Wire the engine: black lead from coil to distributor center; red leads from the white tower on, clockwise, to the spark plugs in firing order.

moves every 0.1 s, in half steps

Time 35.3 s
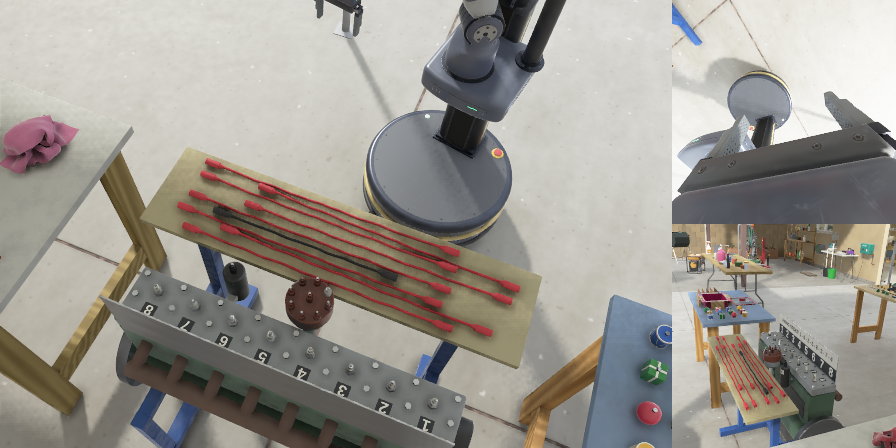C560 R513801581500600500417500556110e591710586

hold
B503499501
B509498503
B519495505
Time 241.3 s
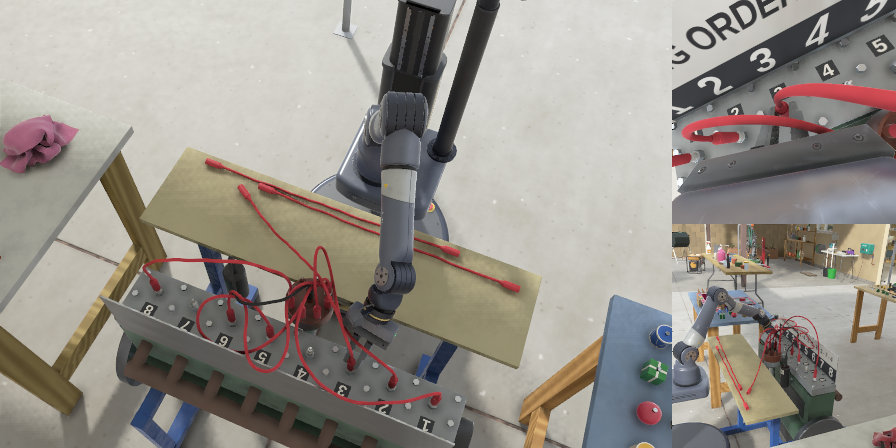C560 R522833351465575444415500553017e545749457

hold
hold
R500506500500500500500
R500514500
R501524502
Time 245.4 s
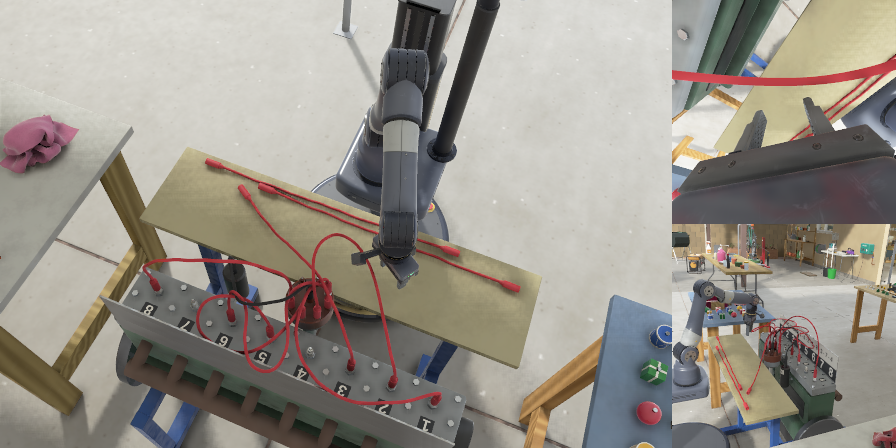C560 R544821401509599506443500582056e545738477

R432494558511466487500
R428494556511466487500
R429494553512466488500
R430496550513466490500
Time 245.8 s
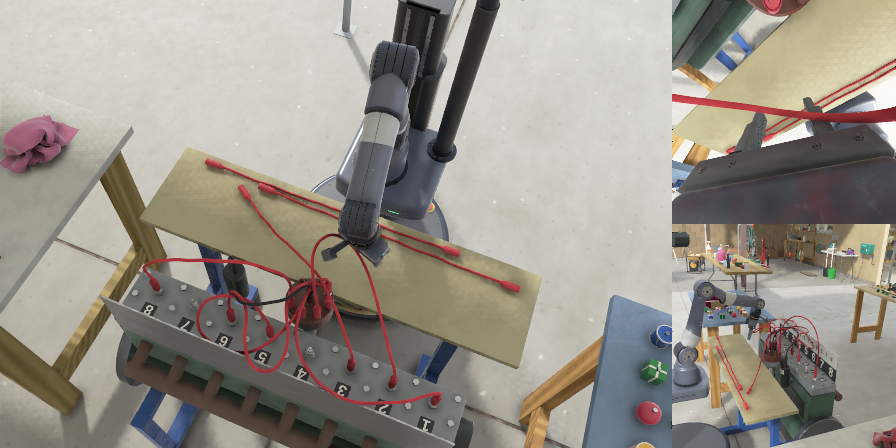C560 R529820413516597517424501565056e540737480

R430496550513466490500
R428498551514466492500
R428500551514466492500
R428502551515466494500
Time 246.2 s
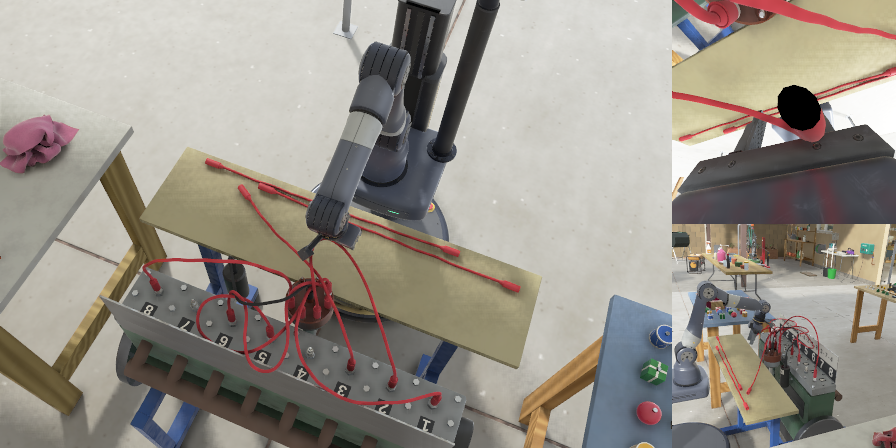C560 R513819423516594531410501544056e535738480

R431506552516466495500
R432508554516464495500
R431510556516464495500
R431512556515466498500
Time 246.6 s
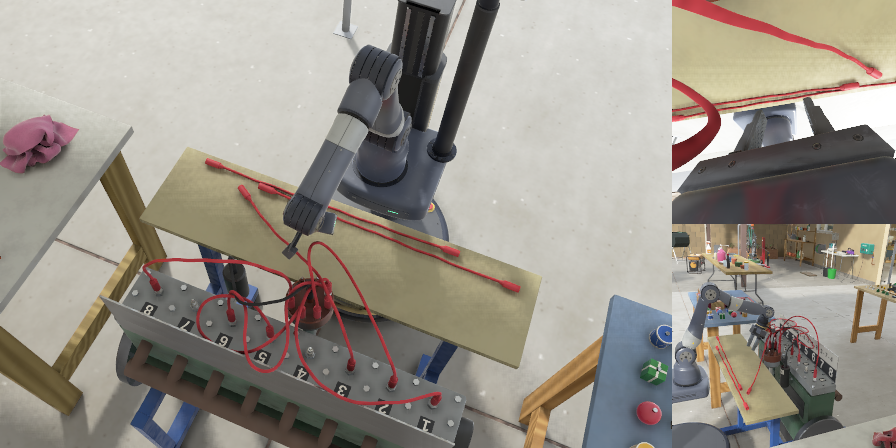C560 R498821435510589545402501520056e530739478

R431516556515466498500
R433516555516466500500
R434518557517466502500
R434520557517464502500
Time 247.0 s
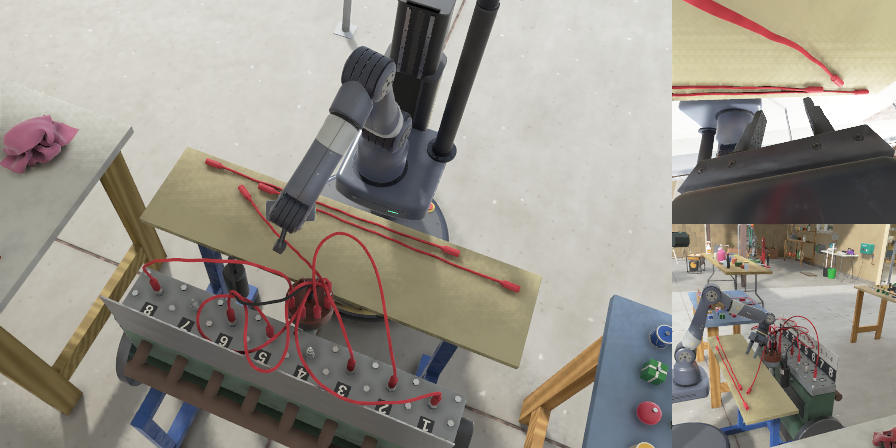C560 R484825447497583556400501494056e526740478

R434524557515464503500
R434526554515466503500
R434528554516466504500
R433530555516464507500
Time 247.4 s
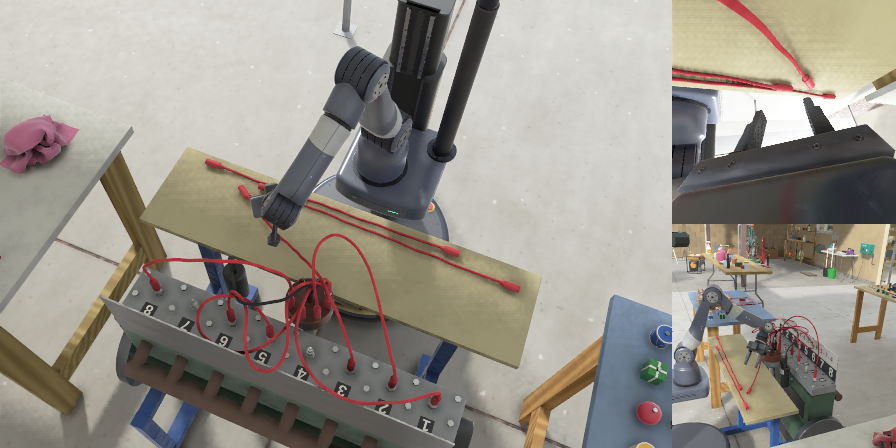C560 R469831459480575563405501469056e523741478

R435530556514466508500
R440530551513468506500
R444530547511470507500
R455524538508474507500
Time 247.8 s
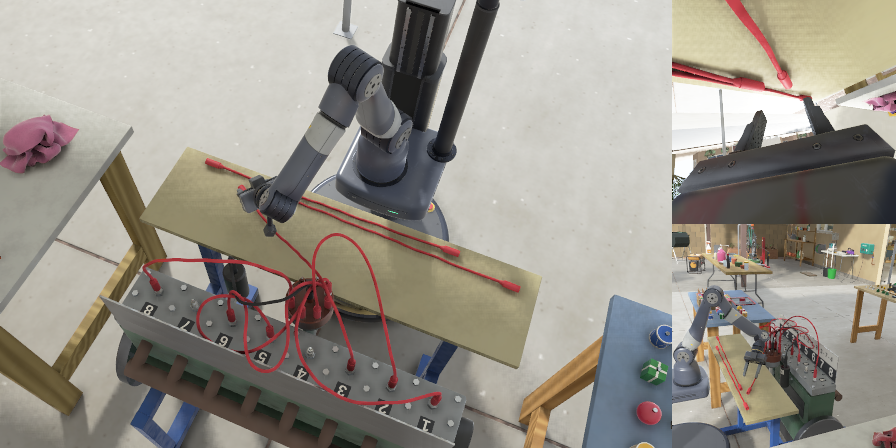C560 R457837469464568564413501450056e520741479

R469516527506482506500
R485508514502490503500
R496504505501496502500
hold
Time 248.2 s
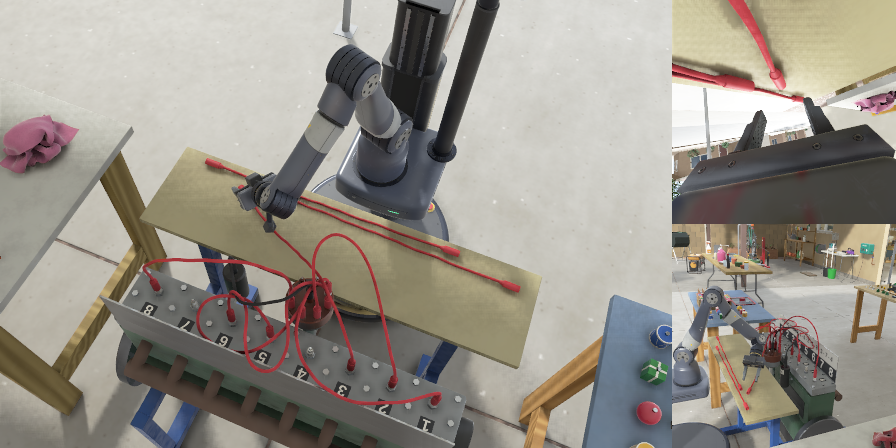C560 R453840472457565562418500443056e519742480

R500500500
hold
R498504501500500500474
R498514504
R497530506
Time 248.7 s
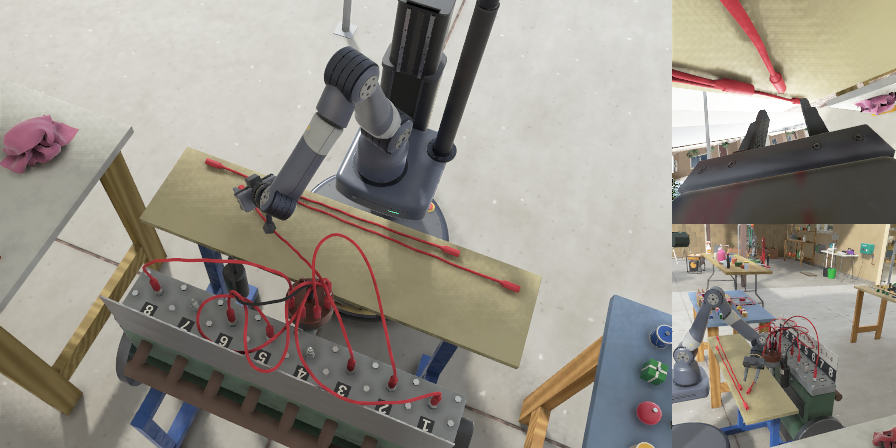C560 R453842473457565562418500443042e518742479

R496542509
R497546506
R499538503
R500526500
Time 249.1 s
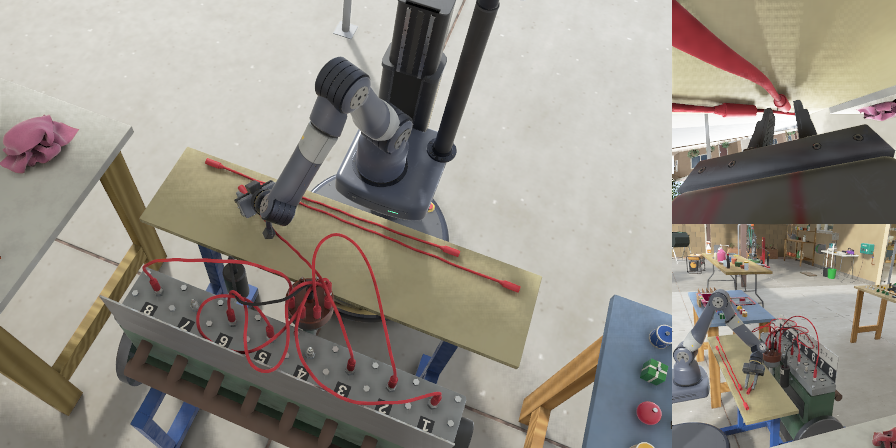C560 R452851474457565562418500443030e513746475

R501518502
R501510502
R500504500
hold
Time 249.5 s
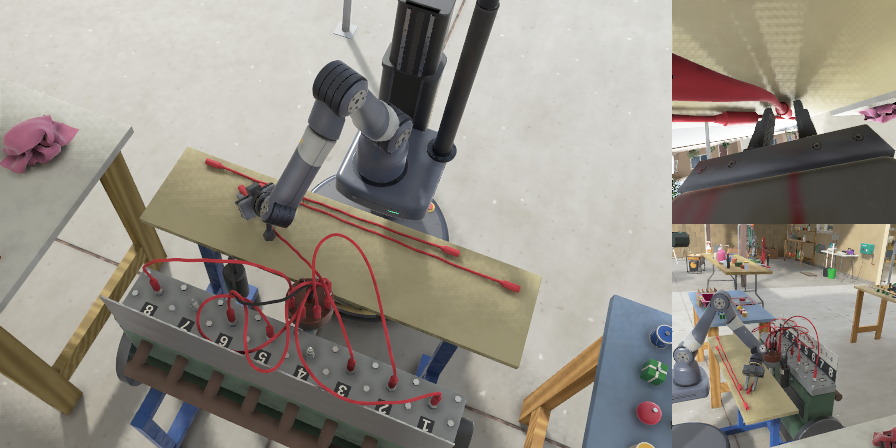C560 R452853474457565562418500443030e512747474

hold
R501498502500500500471
hold
hold
R500500500
